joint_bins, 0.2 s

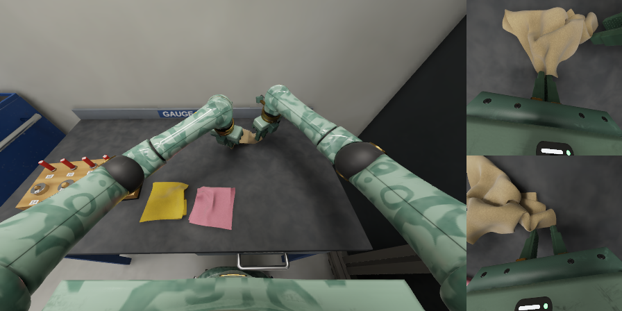R joints 70 12 -55 55 83 -100 26, 637 -120 859, 15 12 -98, 61 -80 0, 25. L joints 64 8 -59 77 75 -105 62, 577 12 877, 27 -13 -95, -43 -90 0, 2. Torso joints 315. Base. Head 0 52. Camera 150 0 1344, 62 0 -79, 0 -100 0

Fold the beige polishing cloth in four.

128 123 127 118 123 135 122 59 128 128 128 128 128 128 128 3 128 128 128 128 128 128
